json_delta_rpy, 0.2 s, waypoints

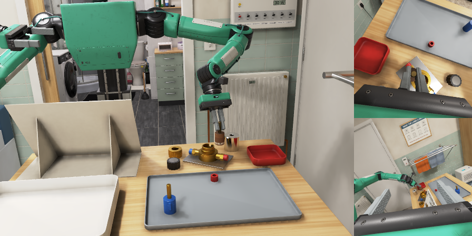R 559 -124 473, 13 99 -7, 96 -14 -23, 110. L 589 448 132, 55 8 -83, 15 -99 0, 11. Base. Camera 1676 221 551, -94 6 -32, 8 100 -4

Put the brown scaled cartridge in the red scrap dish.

{"right": {"position": {"x": 0.0, "y": 0.6, "z": 0.0}}, "left": {"position": {"x": 6.4, "y": 49.6, "z": -5.3}, "rotation": {"roll": 0.0, "pitch": 0.1, "yaw": 4.0}, "grip": 0.00}}
